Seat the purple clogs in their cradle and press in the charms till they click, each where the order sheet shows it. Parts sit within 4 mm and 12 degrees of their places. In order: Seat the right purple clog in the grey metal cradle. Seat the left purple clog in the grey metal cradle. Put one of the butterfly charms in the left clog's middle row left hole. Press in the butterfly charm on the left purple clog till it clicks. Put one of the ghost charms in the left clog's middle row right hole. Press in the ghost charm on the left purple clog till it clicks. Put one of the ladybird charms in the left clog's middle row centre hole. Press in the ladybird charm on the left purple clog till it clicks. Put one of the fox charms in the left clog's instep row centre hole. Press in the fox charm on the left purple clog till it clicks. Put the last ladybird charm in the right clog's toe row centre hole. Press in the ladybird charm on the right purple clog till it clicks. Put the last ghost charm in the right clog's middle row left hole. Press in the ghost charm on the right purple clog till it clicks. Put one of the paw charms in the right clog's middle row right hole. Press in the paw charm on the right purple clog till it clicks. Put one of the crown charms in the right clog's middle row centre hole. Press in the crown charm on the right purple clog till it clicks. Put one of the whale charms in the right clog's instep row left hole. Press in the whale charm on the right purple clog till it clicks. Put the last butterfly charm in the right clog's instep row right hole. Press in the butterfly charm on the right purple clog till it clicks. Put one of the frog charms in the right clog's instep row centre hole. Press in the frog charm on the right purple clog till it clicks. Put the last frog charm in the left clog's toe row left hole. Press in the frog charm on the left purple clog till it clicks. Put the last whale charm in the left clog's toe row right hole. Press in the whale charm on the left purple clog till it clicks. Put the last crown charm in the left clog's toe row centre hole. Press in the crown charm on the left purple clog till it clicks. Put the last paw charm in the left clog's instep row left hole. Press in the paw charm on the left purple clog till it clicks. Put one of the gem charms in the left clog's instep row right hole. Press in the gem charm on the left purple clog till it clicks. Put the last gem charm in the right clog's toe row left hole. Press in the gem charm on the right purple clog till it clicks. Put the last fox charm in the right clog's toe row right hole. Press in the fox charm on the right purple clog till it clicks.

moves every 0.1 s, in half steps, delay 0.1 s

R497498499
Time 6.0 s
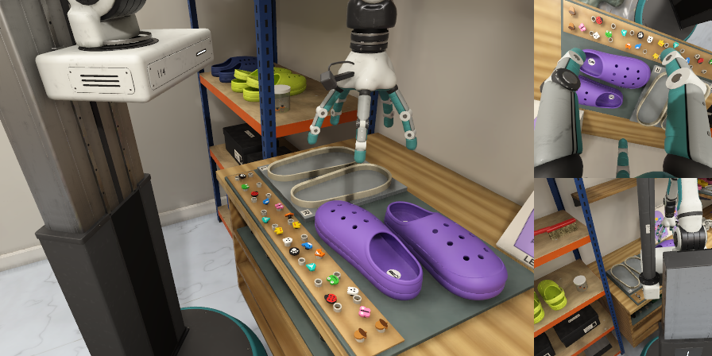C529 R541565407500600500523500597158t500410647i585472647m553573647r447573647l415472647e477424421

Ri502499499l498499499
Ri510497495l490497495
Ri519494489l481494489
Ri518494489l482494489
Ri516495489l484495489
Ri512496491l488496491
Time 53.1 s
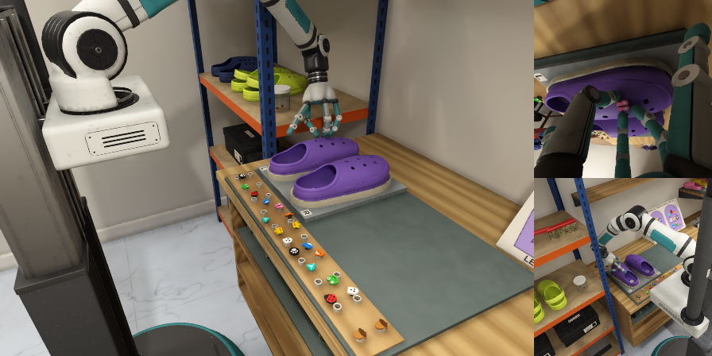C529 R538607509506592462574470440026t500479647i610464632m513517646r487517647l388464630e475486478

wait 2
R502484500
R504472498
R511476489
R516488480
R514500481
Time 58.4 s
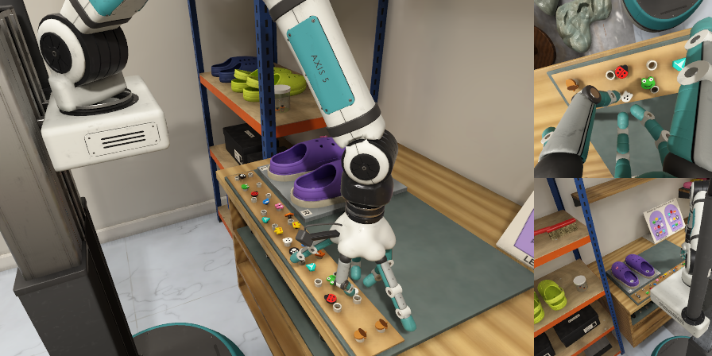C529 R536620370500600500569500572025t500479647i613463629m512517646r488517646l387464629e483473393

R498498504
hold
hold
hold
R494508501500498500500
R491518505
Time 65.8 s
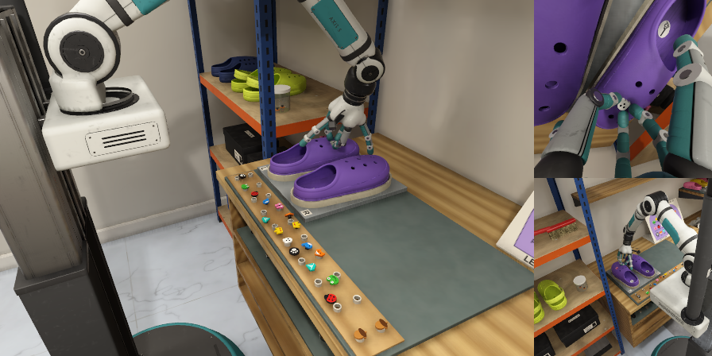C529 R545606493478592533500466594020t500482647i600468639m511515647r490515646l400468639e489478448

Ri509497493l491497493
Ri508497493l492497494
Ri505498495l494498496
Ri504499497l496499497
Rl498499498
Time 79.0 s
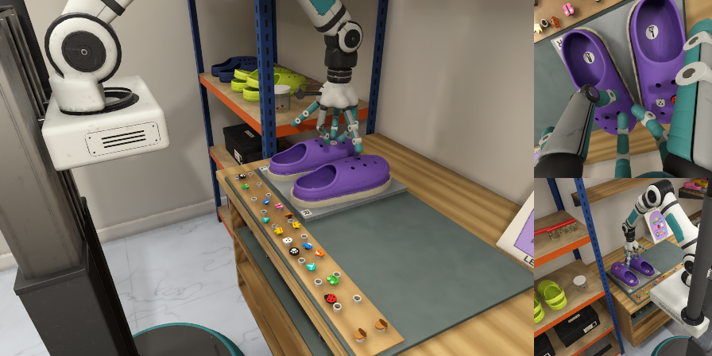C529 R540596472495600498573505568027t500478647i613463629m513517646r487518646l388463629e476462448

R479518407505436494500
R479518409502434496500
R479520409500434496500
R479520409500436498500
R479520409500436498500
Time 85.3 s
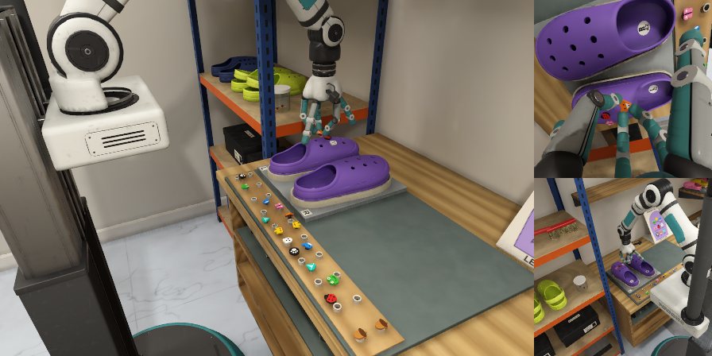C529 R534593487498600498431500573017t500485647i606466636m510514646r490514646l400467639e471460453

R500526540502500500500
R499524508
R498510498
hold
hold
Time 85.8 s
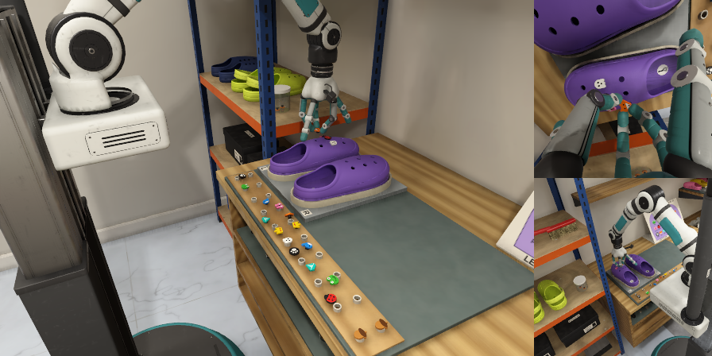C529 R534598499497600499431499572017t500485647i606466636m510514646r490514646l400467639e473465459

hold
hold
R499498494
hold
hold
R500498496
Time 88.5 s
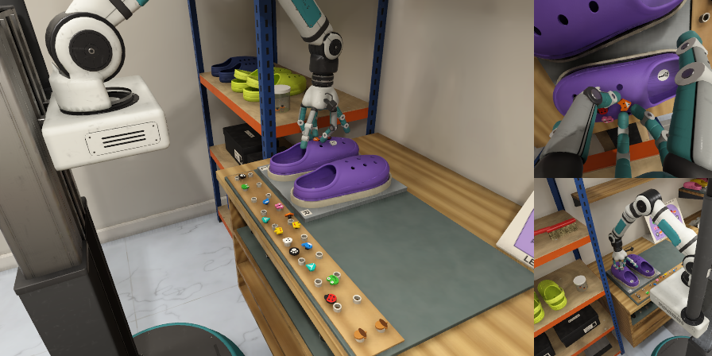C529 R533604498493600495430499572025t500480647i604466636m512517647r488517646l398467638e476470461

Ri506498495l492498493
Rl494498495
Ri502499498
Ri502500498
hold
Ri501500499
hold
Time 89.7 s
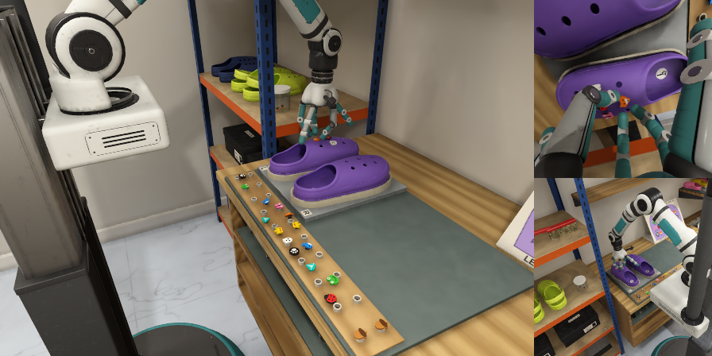C529 R532602499494600496430499572026t500479647i613464629m512517647r488517647l388463629e475468461

R483496512505500494500
R487504507
R494508499
R496512496
R498514496
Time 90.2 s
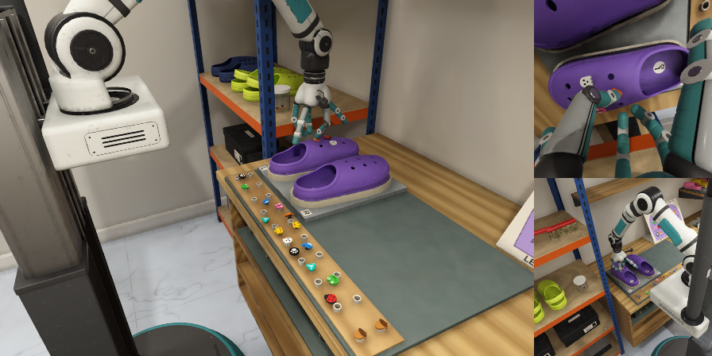C529 R529602501497600498430499572026t500479647i613464629m512517647r488517647l388463629e473466462

R496520498
R494526497
R494526497t500497502
Rt500495503
R492522499t500494504
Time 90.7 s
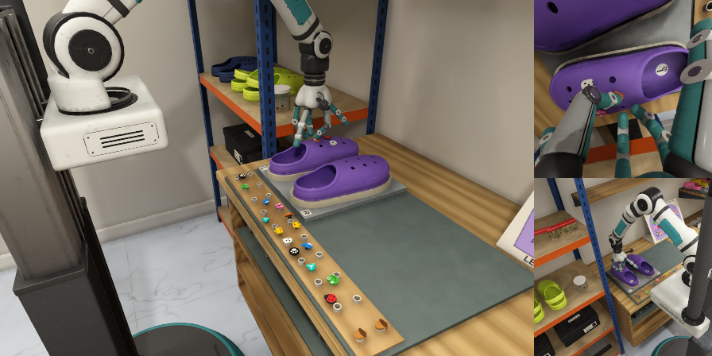C529 R530604500498600498430500572023t500483644i613464629m512517647r488517647l388463629e473467462

Rt500492505
hold
R492514499t500491505
R492500499t500490506
R494480481502504504500t500490505
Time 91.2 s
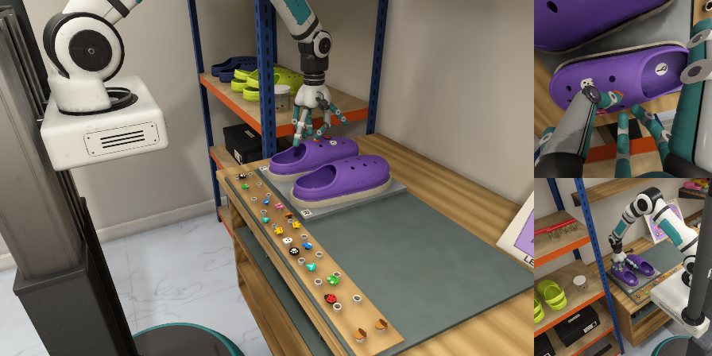C529 R530603501498600498430500572024t500481645i613464629m512517647r488517647l388463629e473467462

R495460451502512502500
R496458417502518500500t500499500
R495480391502524500500t500505498
R496504381500530500500
R496516381500532498500t500504498
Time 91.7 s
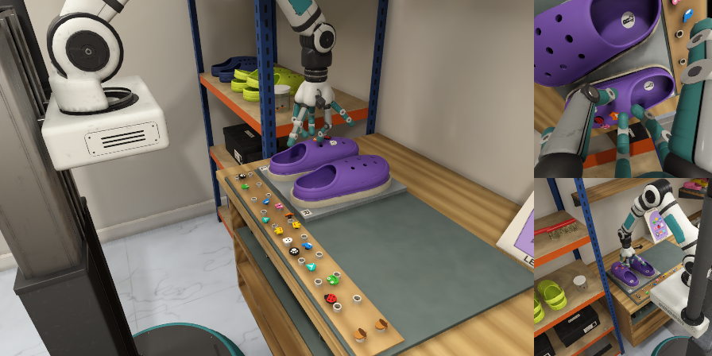C529 R528597482497600499442499582028t500476648i613464629m512517647r488517647l388463629e470459452

R496518383498534498500
R494518383498536498500
R494518383500538498500
R496518383500538498500
R496518383498538498500
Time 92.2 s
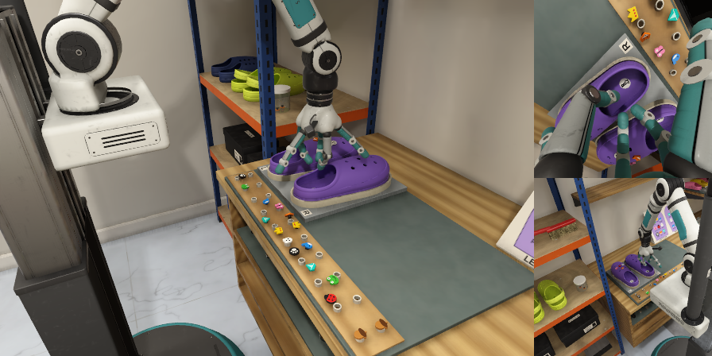C529 R527602451499600500473499596026t500479647i613464629m512517647r488517647l388463629e472456438

R494518385498540498500
R494518385500540498500
R496518385500540500500
R496518385498540500500
R496518385498538500500
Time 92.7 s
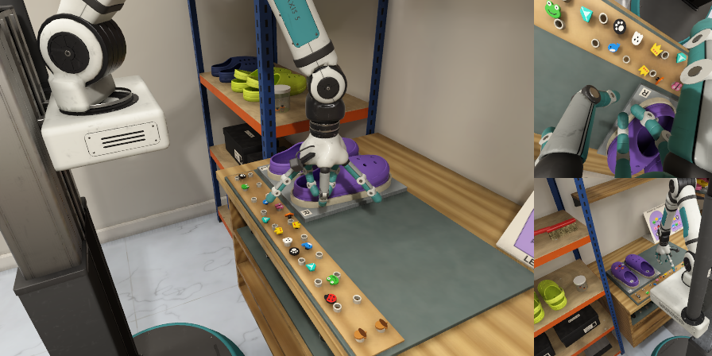C529 R527608419500600501510499599026t500479647i613464629m512517647r488517647l388463629e475457422

R496518383498536500500
R496518383498534500500
R494518383498532500500
R494518381498530500500
R493522387498526500500
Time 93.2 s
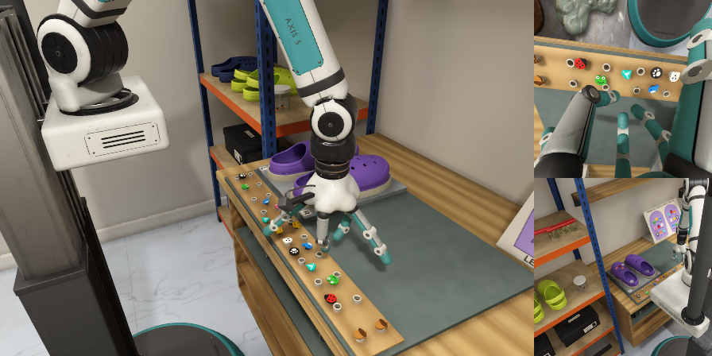C529 R525614384500600501544500590026t500479647i613464629m512517647r488517647l388463629e477463401

R495524395498520500500
R496524419498512500500
R497524453
R498518482
R498508496
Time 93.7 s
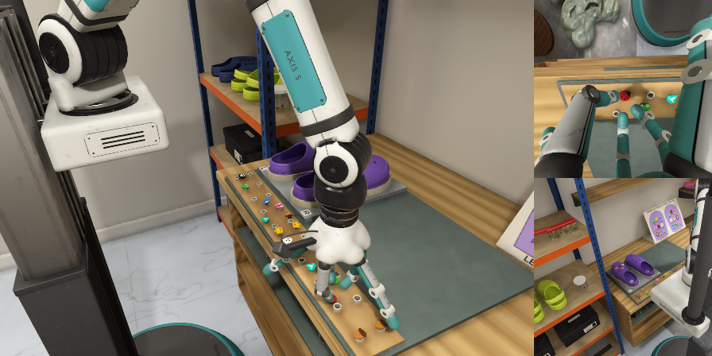C529 R525620366500600500553500585026t500479647i613464629m512517647r488517647l388463629e479469391

R498500502500500500500
hold
hold
R494508503
R491518507
R493522507
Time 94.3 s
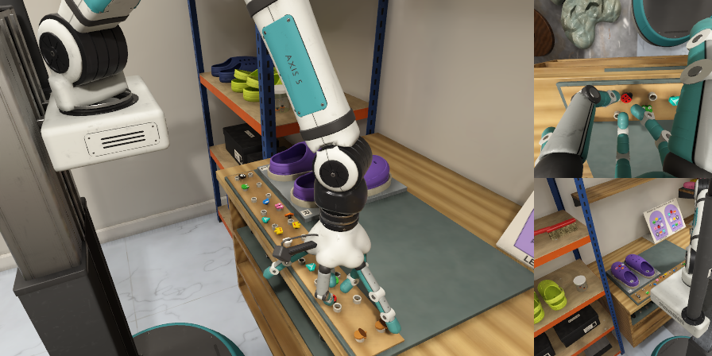C529 R524622366500600500553500585026t500479647i613464629m512517647r488517647l388463629e480471390

R496520504
R496512500
hold
hold
R498498502
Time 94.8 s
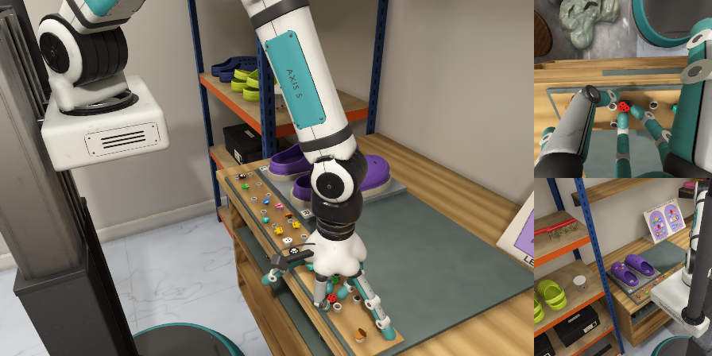C529 R524626366500600500553500585026t500479647i613464629m512517647r488517647l388463629e481473389

hold
hold
R498498504
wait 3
Rt500503500m498497500r502497500
Rt500505500m497496500r503496500
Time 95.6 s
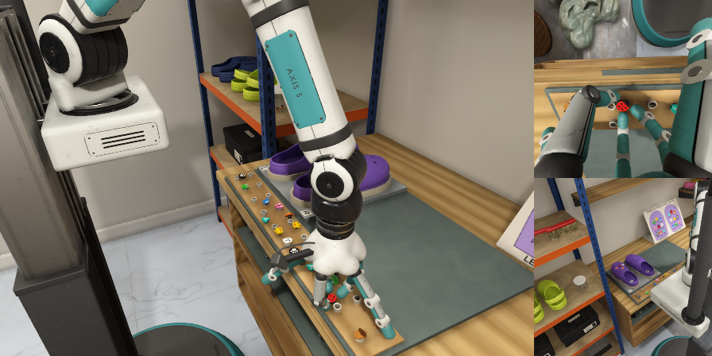C529 R524626367500600500553500585026t500479647i613464629m512517647r488517647l388463629e481473389

Rt500505500m497496500r503496500
Rt500505500m497496500r503496500
Rt500501500
R498500502t500503498i498500502m498497498r502497498l502501502
R498492502t500504497i495501504m498497497l505502505
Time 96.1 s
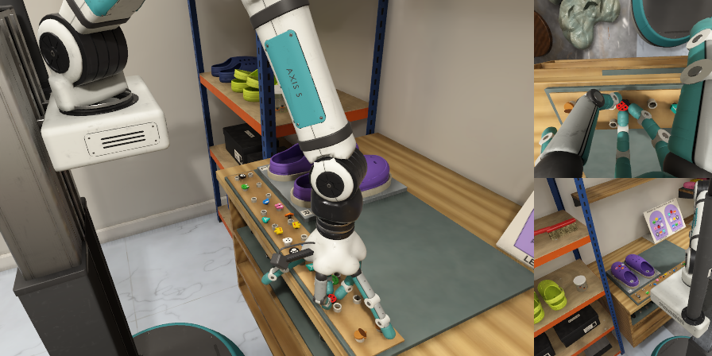C529 R524626367500600500553500585017t500483647i613464629m510513648r490514648l388463629e481473389

R500478504i494502505l506502505
R508462521500506500500i494502505l506502505
R519450550500516500500i495502504m498498499
R531450575500528500500i495502504l505502504
R537458592500538500500i495502504
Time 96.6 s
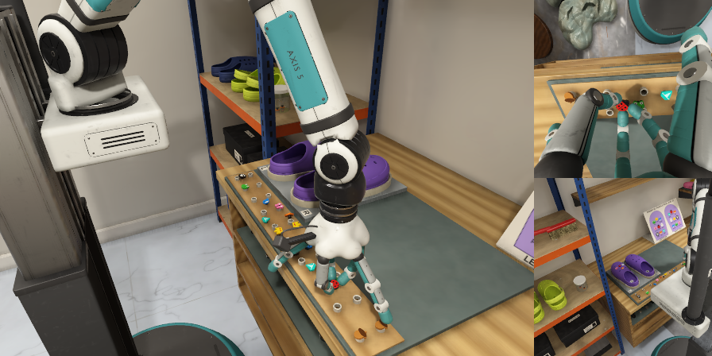C529 R526619372500600500558500582016t500484646i606465635m509513646r490513647l394466635e479468394

R538466598500548500500
R538470596500554500500i497501502
R539472592500558498500
R537472590502562498500
R535474590502564500500
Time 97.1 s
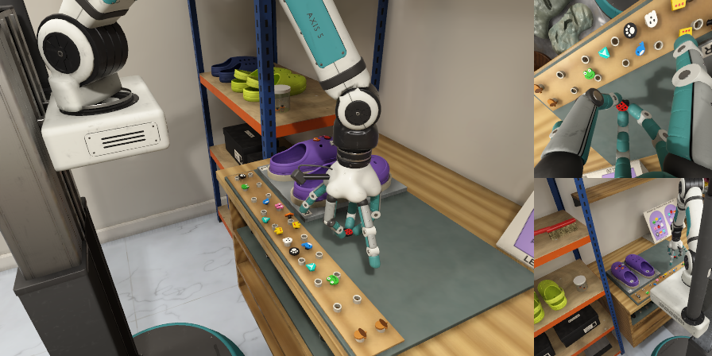C529 R537610398500600499588500548017t500484646i600468639m509513647r490514647l398467639e480463410

R535474588502564500500
R537474588500566500500
R536474586498566504500
R536474586495566508500
R536474586493566509500
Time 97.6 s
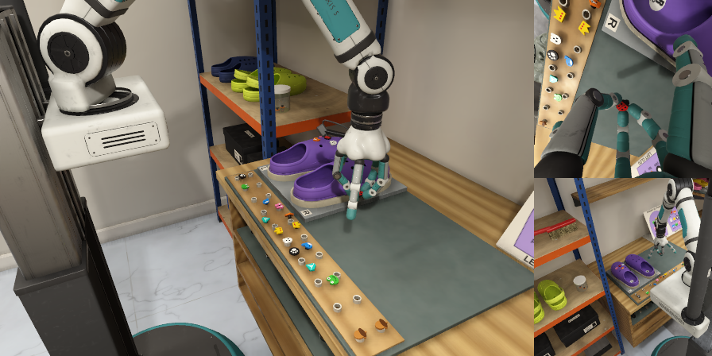C529 R547603422498600499599502489017t500484646i600468639m509513647r490514647l398467639e482463423

R538474586491564509500
R538474586491564509500
R537474588489562509500
R537474590487560507500
R539474592487556505500
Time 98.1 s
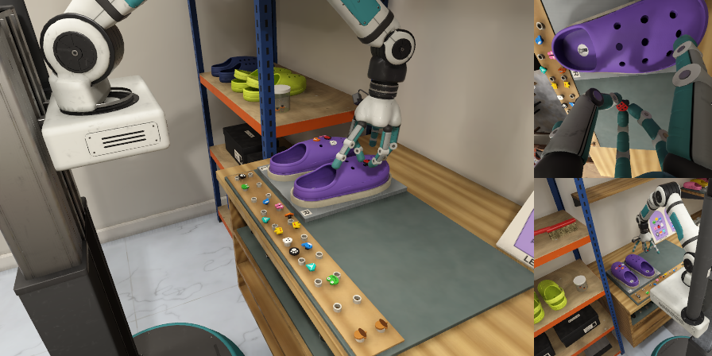C529 R558596446487599494575506434017t500484646i600468639m509513647r490514647l398467639e487471436

R540476597490552503500
R535494590490548501500
R527524575492540499500
R515540550496528500500
R504540521
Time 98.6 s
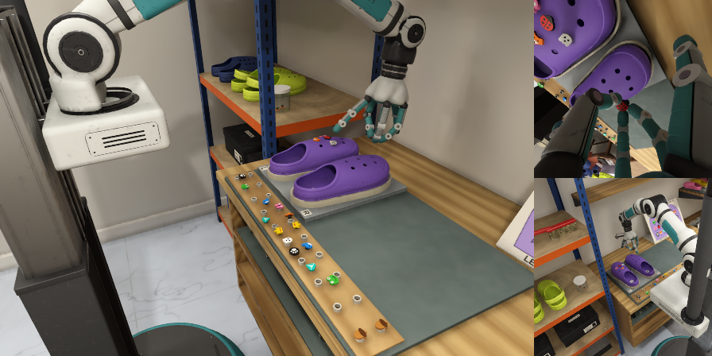C529 R567594470480598491538499407017t500484646i600468639m509513647r490514647l399467639e493486448

R498526502
R498510496500500498500
hold
hold
hold
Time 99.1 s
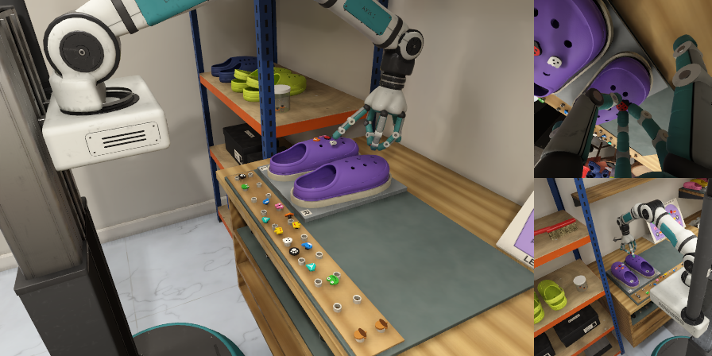C529 R568600473480598491532498405017t500484646i600468639m509513647r490514647l398467639e495491450

hold
hold
R496498496
hold
R498498496
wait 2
R498504498500500502500
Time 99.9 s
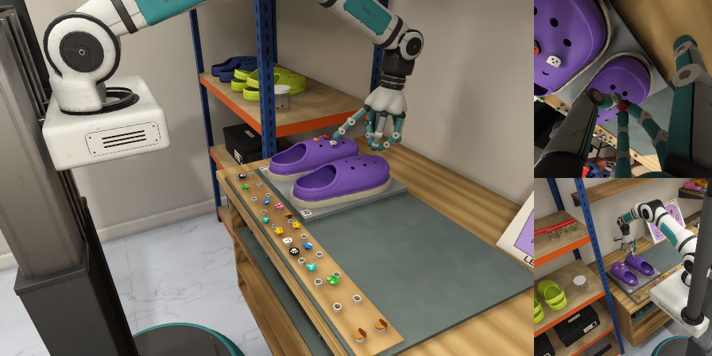C529 R568600473480598491532498405017t500484646i600468639m509513647r490514647l399467639e495491449

R500512498
R500522498498500504500
R500526498498500504500
R496524498t500502499m498497498r502496498l501500500
R496512498
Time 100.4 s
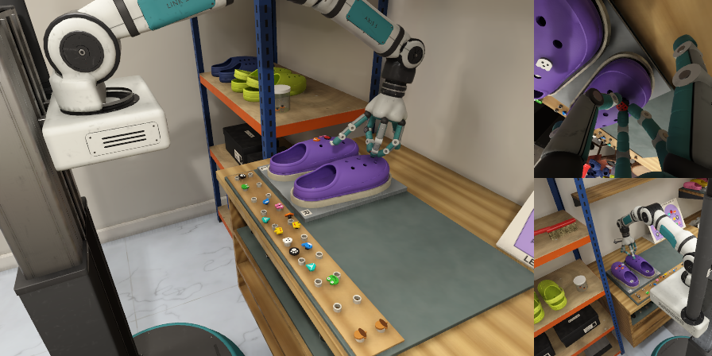C529 R568606473477597490532497405017t500484646i600468639m509513647r490514647l399467639e497496450

R496504498
Rt500503499m499498499r502497498l501500501
hold
hold
R498498498t500502499m499499499r501499499l501500500
